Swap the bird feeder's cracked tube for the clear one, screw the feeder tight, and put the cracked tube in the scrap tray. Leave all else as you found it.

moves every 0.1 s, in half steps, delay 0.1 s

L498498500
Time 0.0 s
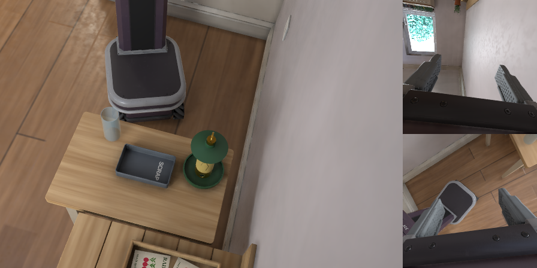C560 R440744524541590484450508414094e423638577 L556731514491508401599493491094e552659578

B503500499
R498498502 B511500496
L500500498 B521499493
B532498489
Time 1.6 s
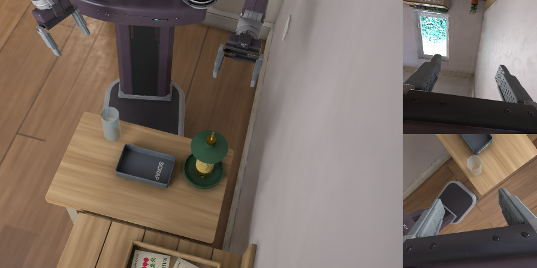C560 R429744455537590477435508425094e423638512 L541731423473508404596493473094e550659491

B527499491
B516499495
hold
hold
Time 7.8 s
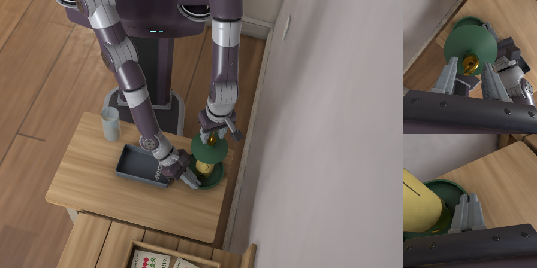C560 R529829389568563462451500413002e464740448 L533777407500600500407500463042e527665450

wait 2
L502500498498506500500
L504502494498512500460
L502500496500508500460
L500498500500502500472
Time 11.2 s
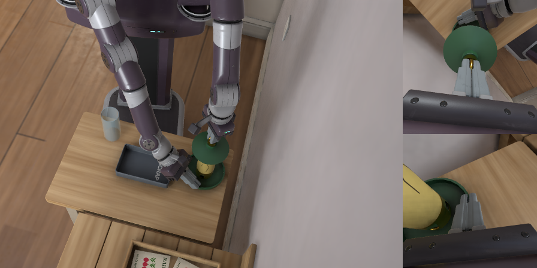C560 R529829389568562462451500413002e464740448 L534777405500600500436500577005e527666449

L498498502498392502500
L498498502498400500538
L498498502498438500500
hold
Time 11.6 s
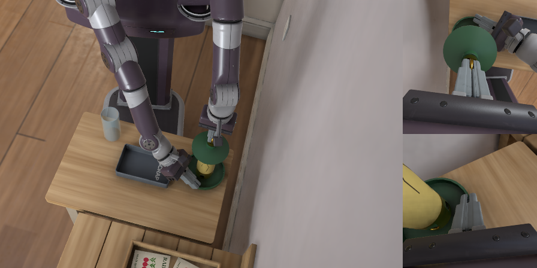C560 R529829389568562462451500413002e464740448 L534777405500600501401500517007e527666449

hold
hold
hold
L498498500500550500500
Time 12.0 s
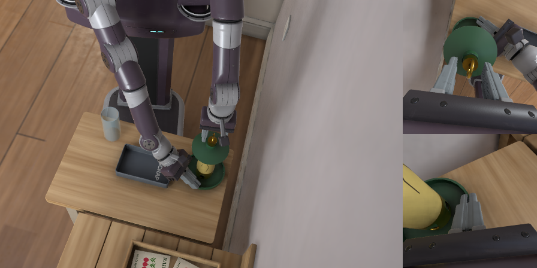C560 R529829389568562462451500413002e464740448 L534777405500600500400500508043e527666450

L498498500500600498500
L498498502500614498500
L498498504500616500500
L498498502500618500500
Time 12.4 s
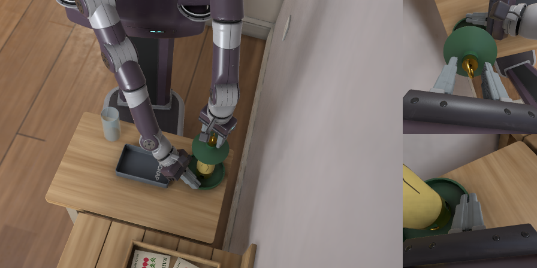C560 R529829389568563462451500413002e464740448 L534777405500600500430500571043e527666449

L498498502500616498500
L498498502500614498500
L498496502500614498500
L498496502500616498500
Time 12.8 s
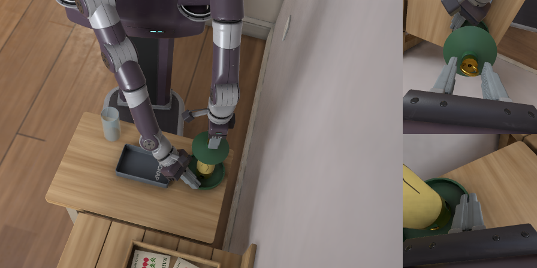C560 R529829389568563462451500413002e464740448 L534777405500600500512500599043e527666449

L498498502500616498500
L498498502500616498500
L498498502500614498500
L500498502500614498500
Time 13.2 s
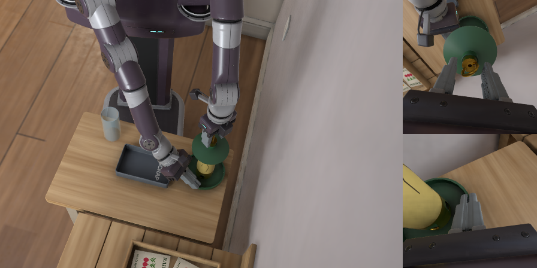C560 R529829389568563462451500413002e464740448 L534777405500600499585500553043e527665450

L500498502500616498500
L498498502500618498500
L498498502500616498500
L498498502500616498500
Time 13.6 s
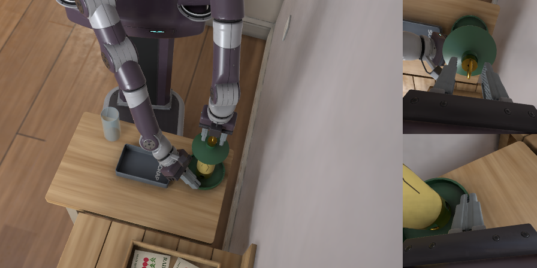C560 R529829389568563462451500413002e464740448 L534777405500600499594500466043e527665450

L498498502500614498500
L498498502500618498500
L498498502500616498500
L498496502500616498500
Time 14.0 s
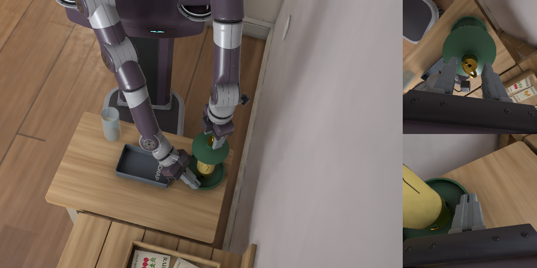C560 R529829389568563462451500413002e464740448 L534777405499600500533500405043e527666450

L498496502500616498500
L498498502500614498500
L498498502498616498500
L498498502498616498500
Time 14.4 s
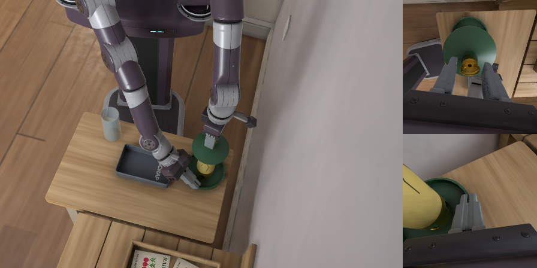C560 R529829389568563462451500413002e464740448 L534777405500600500446500416043e527666449

L498498502500606498460
L498498502500566498460
L498498502500522500468
hold
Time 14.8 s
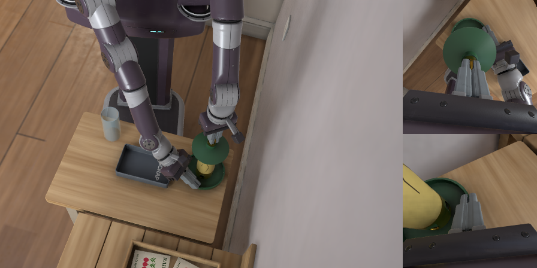C560 R529829389568563462451500413002e464740448 L534777405500600500407500463005e527666449

L498498504500490500500
L498498504500450500500
L498498504500406502500
L498498502500386502500
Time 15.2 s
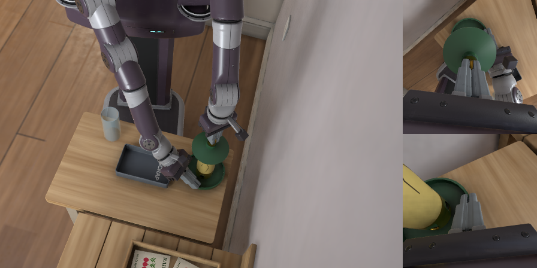C560 R529829389568563462451500413002e464740448 L534777405500600500420500440005e527666450

L498498502500384502500
L498498502500384502500
L496498502498384504500
L496498502498384504500
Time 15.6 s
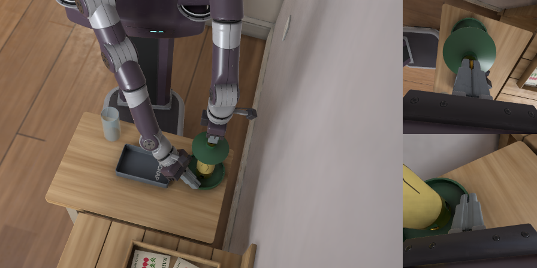C560 R529829389568563462451500413002e464740448 L534777405501600500497500400005e527666449

L496498502498384504500
L496498500498382504500
L498498500498384504500
L498498500496382502500
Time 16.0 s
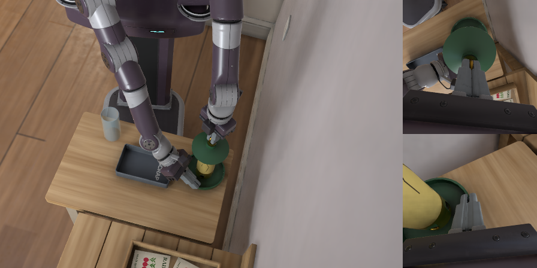C560 R529829389568563462451500413002e464740448 L534777405501600501576500435005e527666449

L498498500496384502500
L498498500496386502500
L498498500496384502500
L498498500496384502500
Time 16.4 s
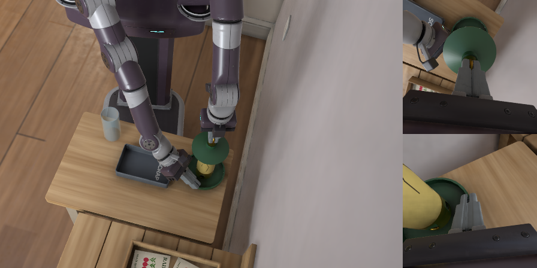C560 R529829389568563462451500413002e464740448 L534777405500600501598500519005e527666449

L500498500496384500500
L500498500498384500500
L500498500498384500500
L500498500498384500500
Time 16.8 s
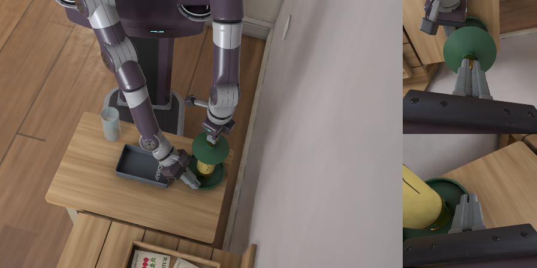C560 R529829389568563462451500413002e464740448 L534777405500600501546499589005e527666449

L500498500498384500500
L500498502498384500500
L498498502498386500500
R498498502500500500500 L498498502498386500500
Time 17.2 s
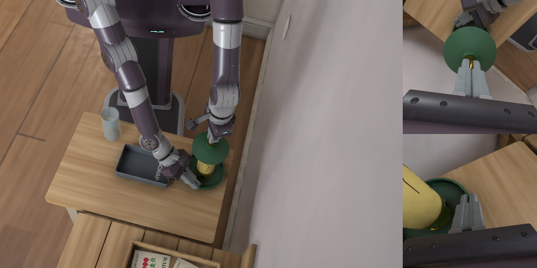C560 R529829389568563462451500413002e464740448 L534777405500600500459499591005e527666449

L500498502498384500500
L500498502498384502500
L498498502498392502538
L498498502498432500500
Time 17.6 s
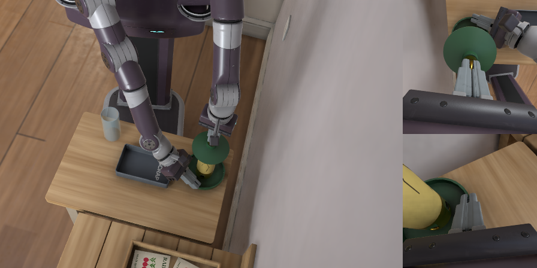C560 R529829389568563462451500413002e464740448 L534777405500600501404500527005e527666449

hold
L498498502498498500500
hold
hold
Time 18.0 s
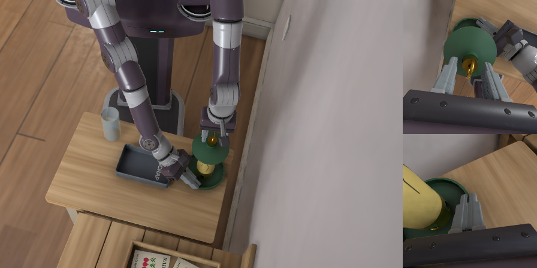C560 R529829389568563462451500413002e464740448 L534777405500600500400500507043e527666450

L498498502500550500500
L498498502500600498500
L498498502500616498500
L498498502500616498500
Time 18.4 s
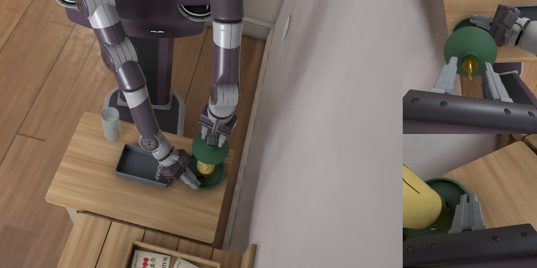C560 R529829389568563462451500413002e464740448 L534777405500600500415500553043e527666450

L498498502500616498500
L498498502500614498500
L498498502500618498500
L498498504500618500500
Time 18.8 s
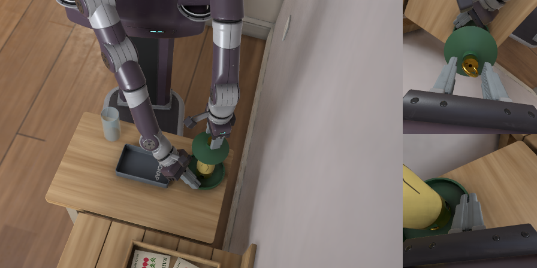C560 R529829389568563462451500413002e464740448 L534777405500600500489500599043e527666450

L498496504500614500500
L498496502500616498500
L498498502500616498500
L498498502500616498500
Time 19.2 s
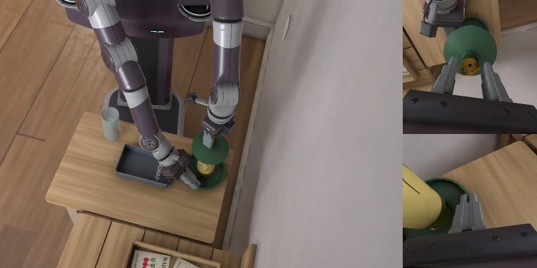C560 R529829389568563462451500413002e464740448 L534777405500600500571501570043e527665450

L498498502500614498500
L498498502500616498500
L498498502500616498500
L498498502500616498500
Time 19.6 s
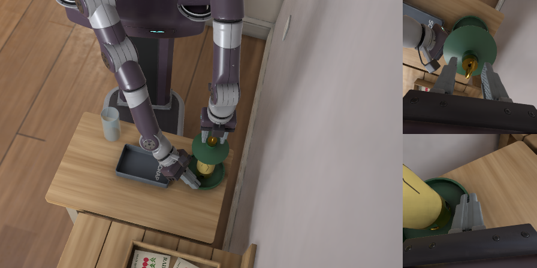C560 R529829389568563462451500413002e464740448 L534777405500600500599500488043e527666450

L498498502500616498500
L498498502500616498500
L498498502500614498500
L498498502500614498500
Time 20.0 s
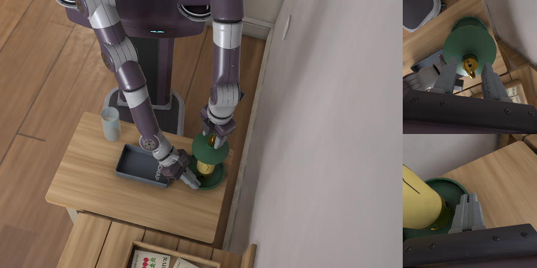C560 R529829389568563462451500413002e464740448 L534777405500600500552500415043e527666449

L498498502498614498500
L500498502498614498500
L500498502500616498500
L498496502500618498500
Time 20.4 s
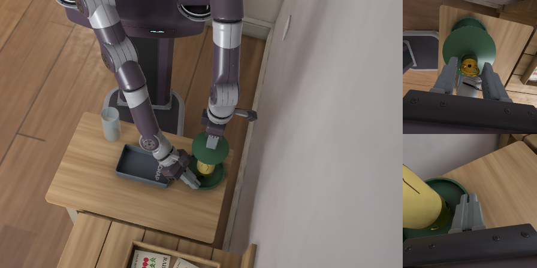C560 R529829389568563462451500413002e464740448 L534777405500600500467500406043e527666450

L498496502500616498500
L498498502500606498460
L498498502500566500460
L498498502500522500462
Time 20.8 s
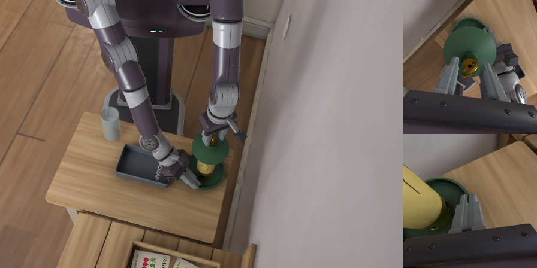C560 R529829389568563462451500413002e464740448 L534777405500600500407500462008e527666449

hold
L498498504500492500500
L498498504500450500500
L498498504500404502500
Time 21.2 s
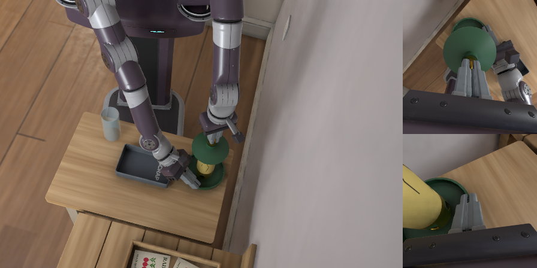C560 R529829389568563462451500413002e464740448 L534777405500600500410500456005e527666449

L498498504500386502500
L498498502500386502500
L498498502500386502500
L496498502498382502500
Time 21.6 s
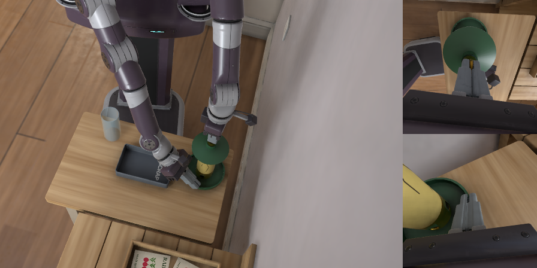C560 R529829389568563462451500413002e464740448 L534777405500600500474500404005e527666450

L496498502498382502500
L498498502498384504500
L498498502498384504500
L496498500498384502500
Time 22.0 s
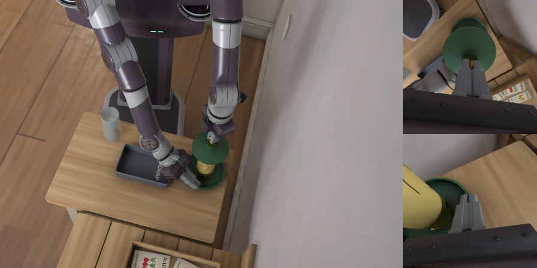C560 R529829389568563462451500413002e464740448 L534777405501600500559500419005e527665450

L498498500498382502500
L498498500496384502500
L498498500496384502500
L498498500496384502500
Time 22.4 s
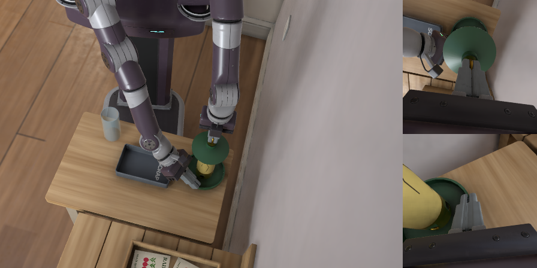C560 R529829389568563462451500413002e464740448 L534777405500600501600500496005e527666449

L498498500496384502500
L500498500498382500500
L500498500498382500500
L500498500498384500500
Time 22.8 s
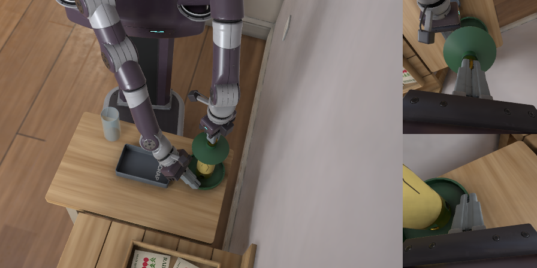C560 R529829389568563462451500413002e464740448 L534777405500600501565499576005e527666449

L500498500498386500500
L500498502498386500500
L498498502498384500500
L498498502498382500500
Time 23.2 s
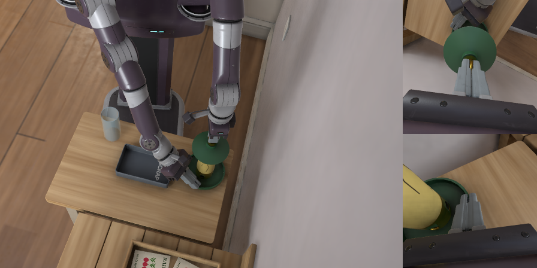C560 R529829389568563462451500413002e464739448 L534777405500600501482499598005e527666449

L500498502498382500500
L500498502498384502500
L498498502498384502500
L498498502498392500538
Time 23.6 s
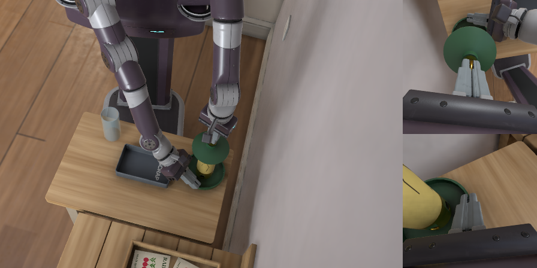C560 R529829389568563462451500413002e464739448 L534777405500600500412500547005e527665449

L498498502498434500500
L498498502498478500500
hold
hold
